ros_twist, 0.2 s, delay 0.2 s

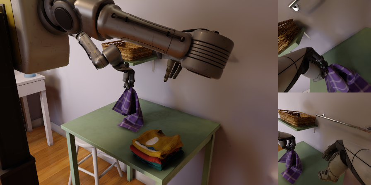R 542 -265 334, -4 38 -92, 96 26 7, 42, tips 14 22 134, 25 80 135, 6 80 135, -12 80 131. L 556 -4 214, 0 0 -100, -99 -10 0, 0, tips 19 -51 131, 27 -62 136, 5 -58 135, -11 -53 131. Base. Camera -352 -831 662, 72 59 -36, 64 -77 0

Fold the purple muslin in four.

right_twist: {linear: {x: 0.000, y: 0.000, z: 0.000}, angular: {x: 0.00, y: 0.00, z: 0.00}}
right_gripper: {position: 0.043}
right_thumb: {thumb_x: 0.000, thumb_y: 0.000, thumb_z: 0.000}
right_index: {index_x: 0.000, index_y: 0.000, index_z: 0.000}
right_middle: {middle_x: 0.000, middle_y: 0.000, middle_z: 0.000}
right_ring: {ring_x: 0.000, ring_y: 0.000, ring_z: 0.000}
left_twist: {linear: {x: 0.000, y: 0.000, z: 0.000}, angular: {x: 0.00, y: 0.00, z: 0.00}}
left_gripper: {position: 0.000}
left_thumb: {thumb_x: 0.000, thumb_y: 0.000, thumb_z: 0.000}
left_index: {index_x: 0.000, index_y: 0.000, index_z: 0.000}
left_middle: {middle_x: 0.000, middle_y: 0.000, middle_z: 0.000}
left_ring: {ring_x: 0.000, ring_y: 0.000, ring_z: 0.000}
cmd_vel: {linear: {x: 0.000, y: 0.000}, angular: {z: 0.00}}
